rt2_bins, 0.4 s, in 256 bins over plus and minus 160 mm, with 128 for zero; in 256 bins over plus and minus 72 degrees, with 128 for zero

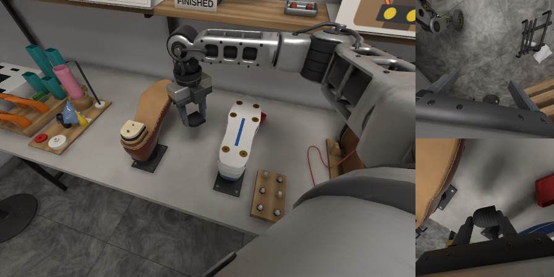R 473 -218 918, -8 -1 -100, 10 -99 0, 51. L 199 538 918, 0 0 -100, 0 100 0, 110. Base. Head -32 50. Camera 105 -40 1310, 54 -33 -77, -52 -85 0

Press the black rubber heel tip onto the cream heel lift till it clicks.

0 138 166 180 128 130 156 159 128 128 128 128 128 128 0 128 128 128 128 128
